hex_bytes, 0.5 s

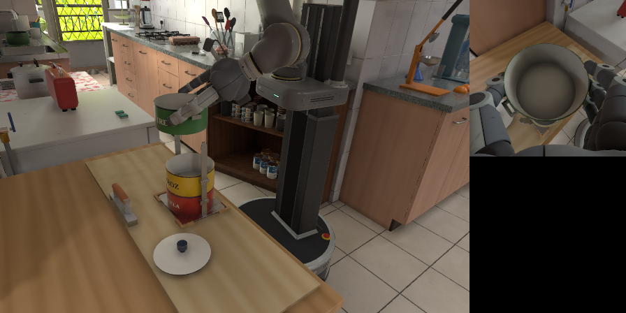R -111 265 750, -81 58 11, 14 0 99, 123, tips 0 -76 176, 30 68 178, 0 71 178, -30 68 178. Camera 559, 2 46 89, 100 -4 0

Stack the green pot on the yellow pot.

78380A7A780580580B4AF800800800800800800800800800800800800
